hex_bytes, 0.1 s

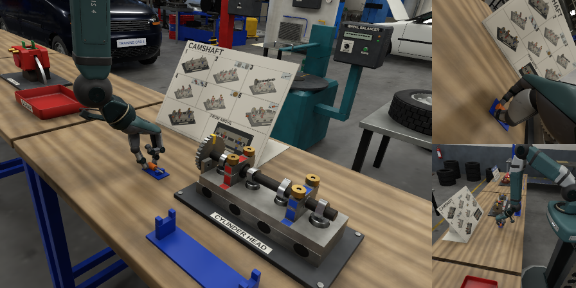R -141 409 682, 16 97 -15, 68 0 73, 3, tips 15 33 124, 16 59 125, 6 44 73. Base. Camera 1279, 3 45 89, 100 -7 0

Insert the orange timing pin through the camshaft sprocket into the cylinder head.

7FC8007E7800800800FFF7F48148098008008008018017EC800800800
